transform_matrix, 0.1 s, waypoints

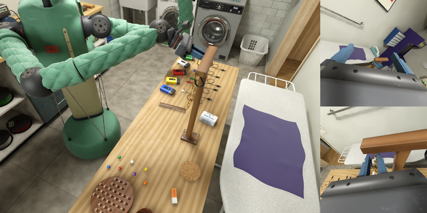R 711 588 454, 53 76 -38, 82 -57 0, 19. L 479 706 690, 97 19 -16, 24 -90 36, 110. Camera 1273 158 860, -64 28 -72, 36 93 4
right matrix: 0.223 0.821 0.526 0.711 0.313 -0.571 0.759 0.588 0.923 -0.004 -0.384 0.454; gripper: 0.019
left matrix: 0.076 0.237 0.968 0.479 0.388 -0.902 0.190 0.706 0.919 0.361 -0.161 0.690; gripper: 0.110

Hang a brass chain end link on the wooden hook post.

right matrix: 0.215 0.822 0.528 0.716 0.315 -0.570 0.759 0.592 0.924 0.003 -0.382 0.435; gripper: 0.000
left matrix: 0.075 0.237 0.969 0.479 0.387 -0.902 0.191 0.706 0.919 0.361 -0.160 0.690
